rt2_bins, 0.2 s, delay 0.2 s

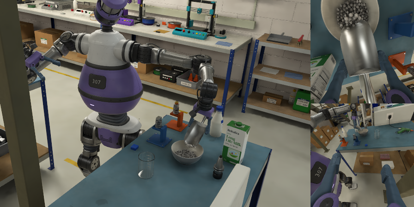R 449 -89 1217, -4 91 -41, 90 -15 -42, 100. L 355 669 1042, -12 -12 -99, -14 -98 13, 72. Camera 1609 899 1762, -85 -31 -44, -37 93 5

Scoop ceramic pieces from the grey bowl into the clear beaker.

0 128 128 128 128 128 128 0 126 119 125 127 110 152 96
